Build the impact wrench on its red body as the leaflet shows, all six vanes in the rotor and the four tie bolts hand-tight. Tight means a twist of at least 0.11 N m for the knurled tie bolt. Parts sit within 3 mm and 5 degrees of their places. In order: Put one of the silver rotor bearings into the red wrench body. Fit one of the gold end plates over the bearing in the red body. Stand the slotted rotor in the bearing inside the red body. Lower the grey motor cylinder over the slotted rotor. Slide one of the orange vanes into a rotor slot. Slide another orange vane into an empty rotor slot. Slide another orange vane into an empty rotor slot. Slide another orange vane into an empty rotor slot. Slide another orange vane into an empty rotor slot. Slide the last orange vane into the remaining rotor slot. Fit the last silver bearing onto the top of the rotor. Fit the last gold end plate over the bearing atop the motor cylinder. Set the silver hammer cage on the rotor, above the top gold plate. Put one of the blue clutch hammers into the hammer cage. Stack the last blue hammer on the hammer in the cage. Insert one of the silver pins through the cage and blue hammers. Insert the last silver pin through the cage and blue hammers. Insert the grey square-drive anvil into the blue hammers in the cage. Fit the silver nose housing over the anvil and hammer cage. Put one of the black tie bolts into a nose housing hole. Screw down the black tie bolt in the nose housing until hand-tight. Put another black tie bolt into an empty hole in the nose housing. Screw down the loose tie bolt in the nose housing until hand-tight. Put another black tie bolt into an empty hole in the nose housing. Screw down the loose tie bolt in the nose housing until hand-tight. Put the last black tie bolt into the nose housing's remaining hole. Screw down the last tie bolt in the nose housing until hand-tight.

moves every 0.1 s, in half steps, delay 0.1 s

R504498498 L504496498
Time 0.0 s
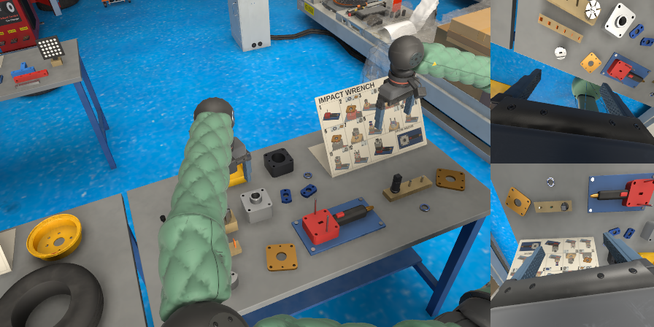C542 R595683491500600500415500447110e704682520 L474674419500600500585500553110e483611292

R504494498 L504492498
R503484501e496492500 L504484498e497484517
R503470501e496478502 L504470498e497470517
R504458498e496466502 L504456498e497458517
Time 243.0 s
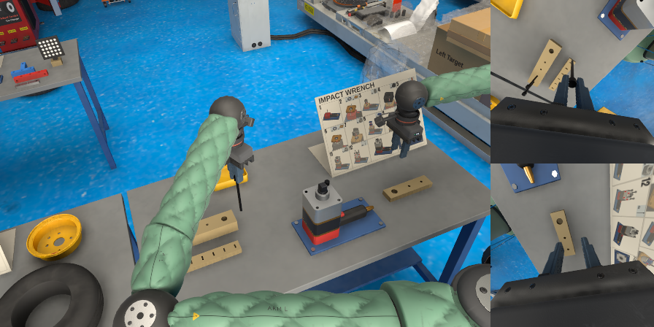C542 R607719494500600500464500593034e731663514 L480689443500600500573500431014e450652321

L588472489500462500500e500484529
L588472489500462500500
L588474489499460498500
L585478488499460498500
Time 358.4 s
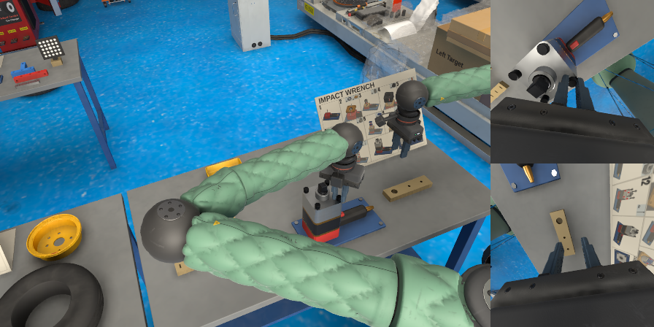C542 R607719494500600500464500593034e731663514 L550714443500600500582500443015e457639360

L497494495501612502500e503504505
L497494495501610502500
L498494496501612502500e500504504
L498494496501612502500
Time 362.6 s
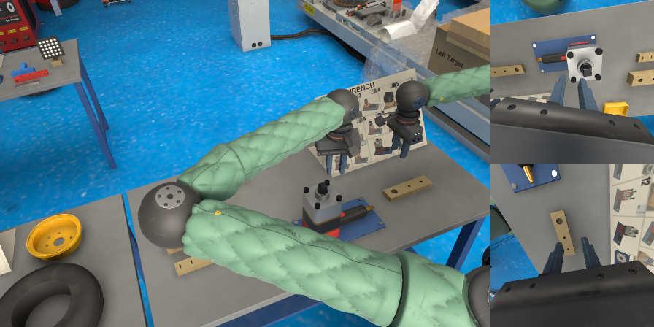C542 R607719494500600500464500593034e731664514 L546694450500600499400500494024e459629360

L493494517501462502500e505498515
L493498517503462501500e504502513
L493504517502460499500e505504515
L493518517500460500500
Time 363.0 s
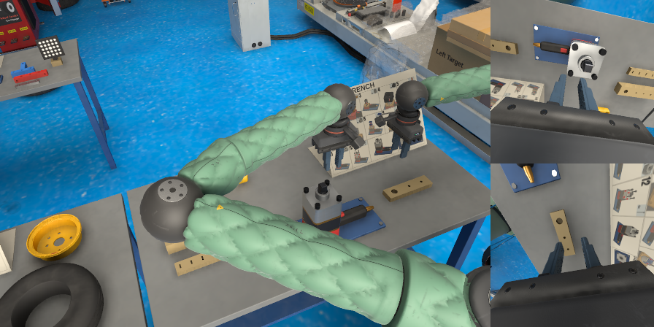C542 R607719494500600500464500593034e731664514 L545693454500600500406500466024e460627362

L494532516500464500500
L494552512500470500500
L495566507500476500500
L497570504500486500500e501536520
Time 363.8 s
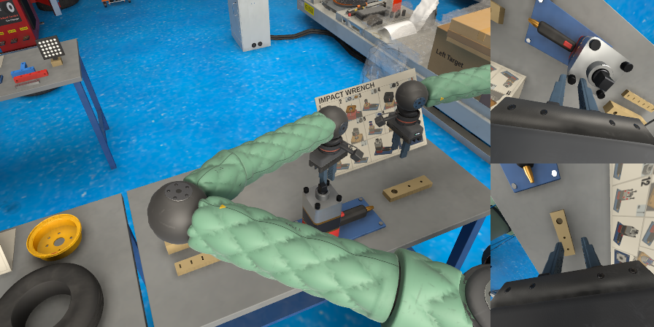C542 R607719494500600500464500593034e731663514 L543713459500600499422500437024e460636367

hold
hold
L499498498502500499483
hold
hold
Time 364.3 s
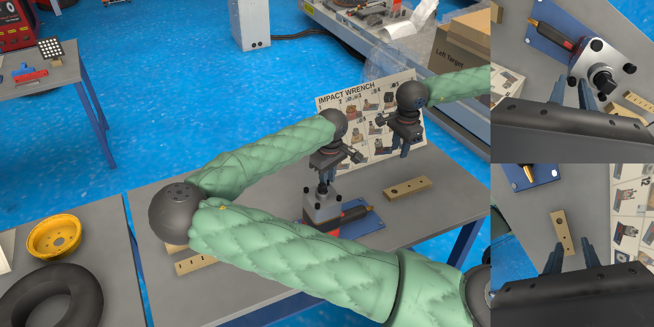C542 R607719494500600500464500593034e731663514 L543714459500600500422500437024e460637367

hold
hold
hold
L500496496500524500500
L500496496501568502500
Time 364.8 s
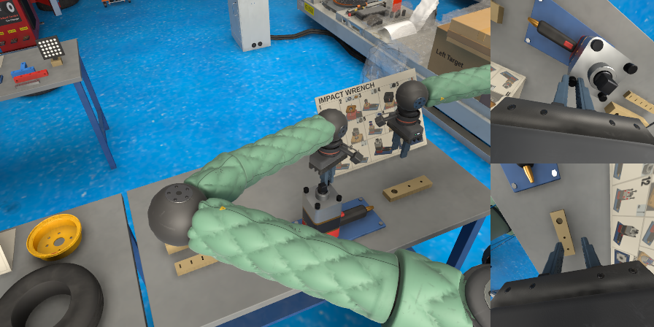C542 R607719494500600500464500593034e731663514 L543714459500600500422500437015e459637367

L498496496501602502500e501510506
L499496498500612500500
L499496498500612500500e500506504
L500498496500614500500
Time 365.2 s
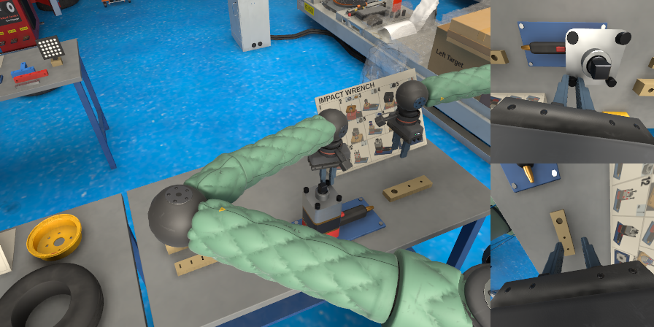C542 R607719494500600500464500593034e731663514 L543714459500600500400500495015e459638367

L500498496500588500500
L499498498500546500500
hold
hold
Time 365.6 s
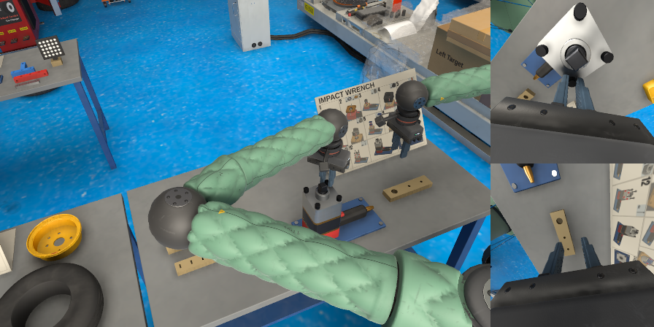C542 R607719494500600500464500593034e731663514 L543714459500600500415500553015e459639367

L501498497500500500514
L501498497500500500509
hold
hold
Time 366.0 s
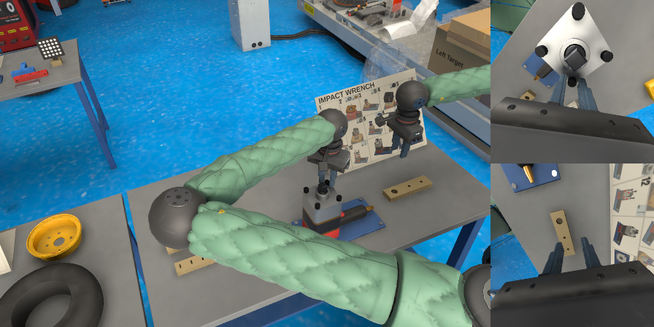C542 R607719494500600500464500593034e731663514 L543714459500600500415500553024e459639367

L501492497
L501472497e504484505
L499450498
L498440496500498500500
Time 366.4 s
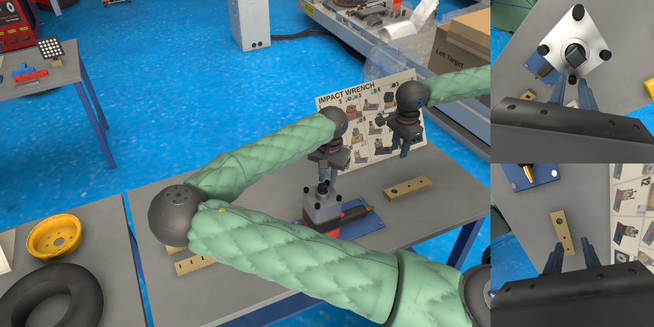C542 R607719494500600500464500593034e731664514 L543711459500600500415500553024e459637367

L499444494500494500500
L497456488500486500500
L492470484500478500500
L490476478500470500500
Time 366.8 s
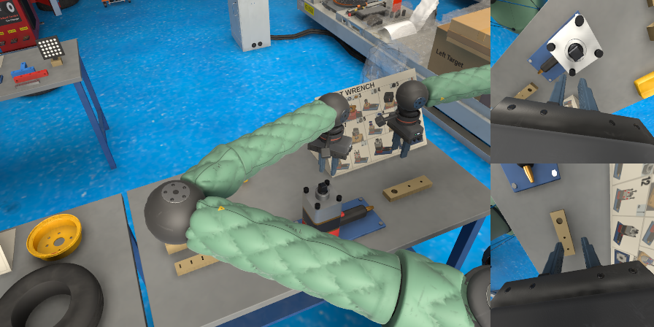C542 R607719494500600500464500593034e731664514 L543701458500600500412500547024e459632365

L490476476500466500500e496490482
L490480476500464500500e496488482
L490482474500462500500
L490486474500462500500
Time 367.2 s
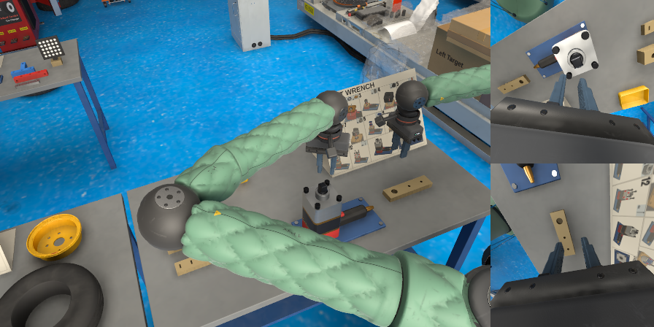C542 R607719494500600500464500593034e731663514 L540697453500600500403500524024e458629359

L490486474500462500500
L490486476500462500500
L490486476500464500500e498492481
L490488476500464500500
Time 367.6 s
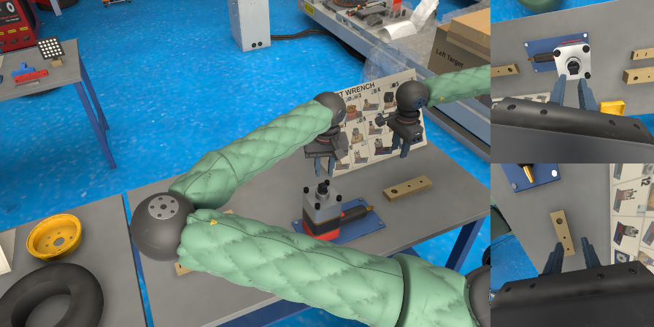C542 R607719494500600500464500593034e731663514 L538694448500600500400500496024e457628354

L490490474500464500500
L490492474500464500500
L490496474500464500500
L490504476500464500500
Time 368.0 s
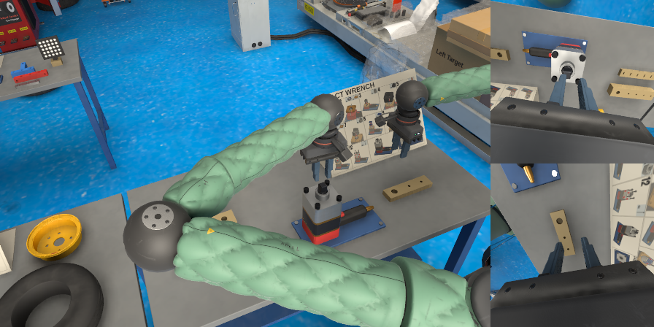C542 R607719494500600500464500593034e731664514 L536693444500600500405500470024e456627347

L490510476500462500500e497504484
L490520476500464500500
L491530478500466500500
L494550478500472500500
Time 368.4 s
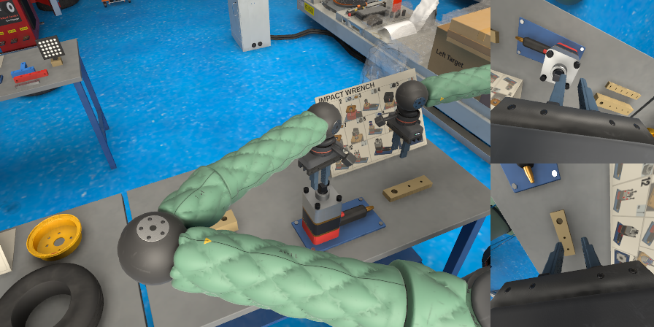C542 R607719494500600500464500593034e731664514 L534698438500600500418500443024e454629341

L495564485500478500500
L497566490500488500500e495532509
L500558496500494500500e498524514
L501538497
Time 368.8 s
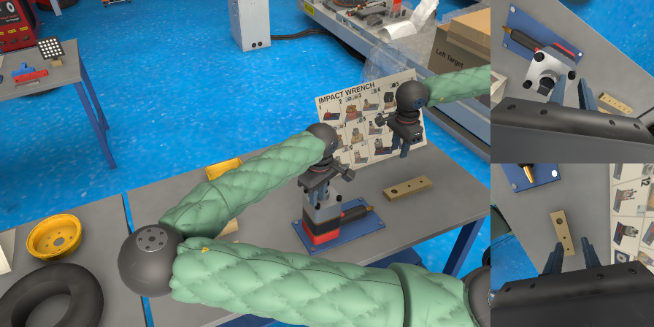C542 R607719494500600500464500593034e731664514 L533710436500600500424500435024e453634340

L501522497
L501506497
hold
hold
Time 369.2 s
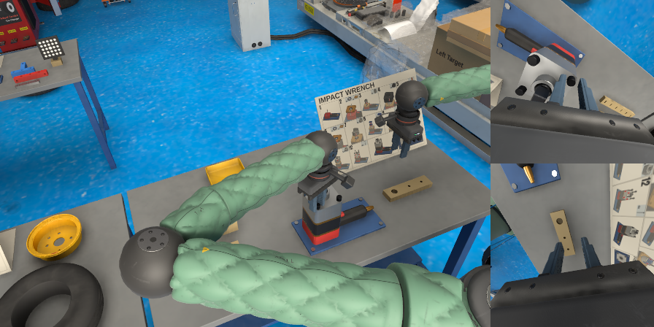C542 R607719494500600500464500593034e731663514 L533714436500600500425500434024e453636341

L502496499500500500483
hold
hold
hold
hold
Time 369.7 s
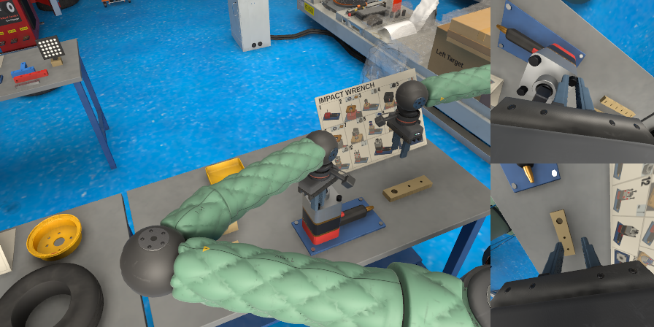C542 R607719494500600500464500593034e731663514 L533714436500600500425500434014e453636341

L498498496
L498498496500526500500
L498498496500568500500
L498498496500602500500e502504508
L500498496501614502500
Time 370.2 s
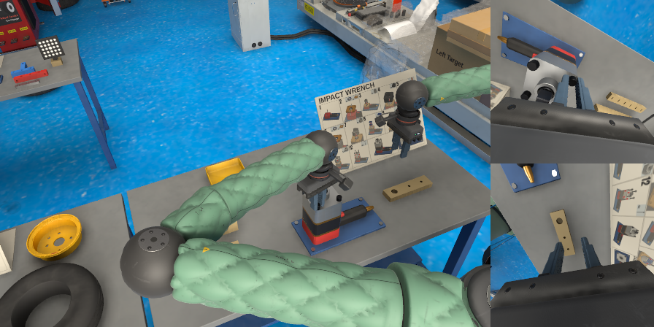C542 R607719494500600500464500593034e731663514 L533714437500600500412500452015e453637341

L500498496501614502500e503502510
L498498496500614500500
L498498496500590500500
L499498498500548500500
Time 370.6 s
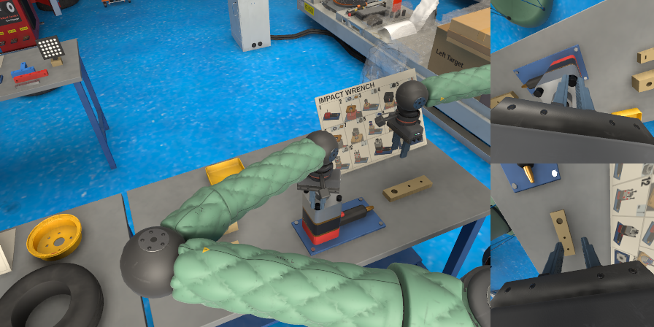C542 R607719494500600500464500593034e731664514 L533714436500600500405500531015e453637341

L499498498
hold
hold
L499498498501500502514
L499498498501500502510
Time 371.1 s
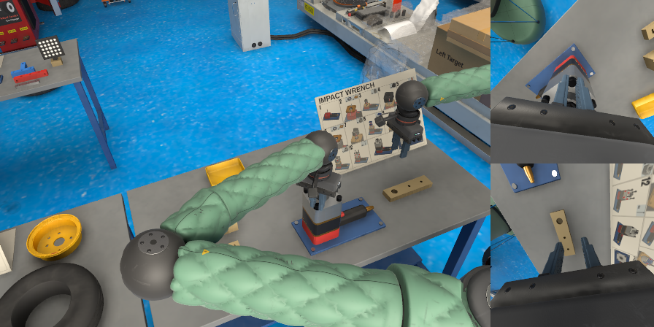C542 R607719494500600500464500593034e731664514 L533714436501600500413500550014e453638341

hold
L499498498500500500500
L501488497
L501470497e501486502
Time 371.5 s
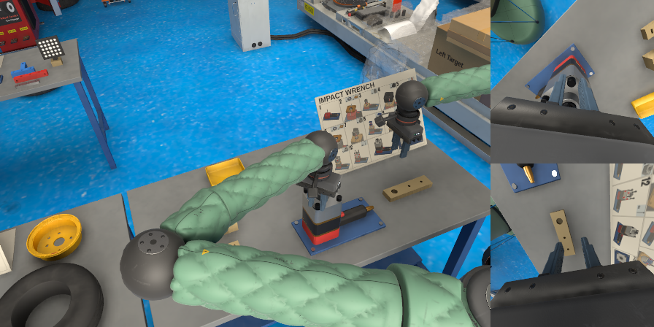C542 R607719494500600500464500593034e731664514 L533714436500600500414500550024e453638341

L491452491500494500505e501480488
L476444483500484500500e497482466
L459444471500476500512e496488446
L444446463500468500500e496494431
